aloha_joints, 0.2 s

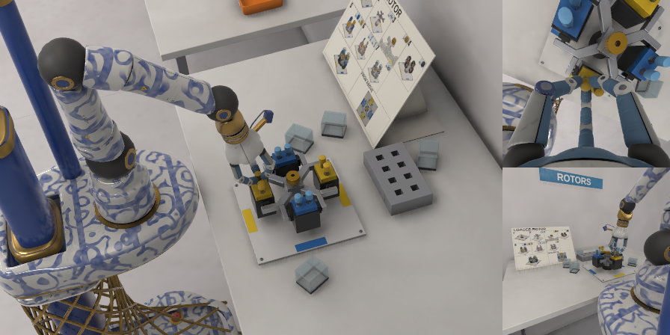R joints -53 -15 -67 137 -15 38 86, 368 -90 1046, 22 3 -98, 1 -100 -3, 11, tips 0 -15 146, 12 6 146, -11 6 146. Torso joints 582. Base. Camera 187 -1286 2358, 10 68 -73, 96 -26 -11
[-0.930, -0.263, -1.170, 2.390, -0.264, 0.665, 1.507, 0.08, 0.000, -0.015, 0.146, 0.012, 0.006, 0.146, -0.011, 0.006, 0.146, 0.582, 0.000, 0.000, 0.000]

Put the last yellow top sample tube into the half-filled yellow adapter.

[-0.950, -0.249, -1.199, 2.400, -0.251, 0.641, 1.491, 0.00, 0.000, -0.007, 0.142, 0.001, -0.001, 0.140, -0.002, 0.001, 0.142, 0.582, 0.000, 0.000, 0.000]
